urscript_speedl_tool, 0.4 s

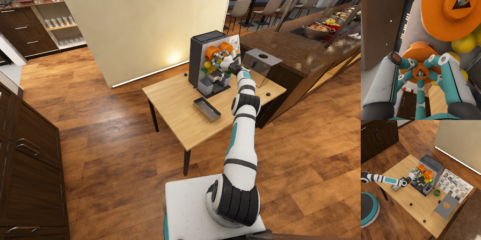R 268 497 989, -54 -1 84, -42 87 -26, 30, tips 0 -24 141, 23 -8 141, 14 18 141, -13 18 141, -22 -8 141. Base. Head -9 52. Camera 823, 0 78 62, 100 0 0

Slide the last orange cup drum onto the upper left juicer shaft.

speedl(in_tool([-0.001, -0.001, -0.002, 0.00, 0.00, 0.00]), a=5)
rq_move(148)
set_thumb([0.000, -0.067, 0.028])
set_index([0.086, -0.026, 0.040])
set_middle([0.052, 0.071, 0.038])
set_ring([-0.050, 0.071, 0.041])
set_little([-0.084, -0.027, 0.040])
set_base([0.000, -0.001, -0.002])
set_head([0.00, 0.00])
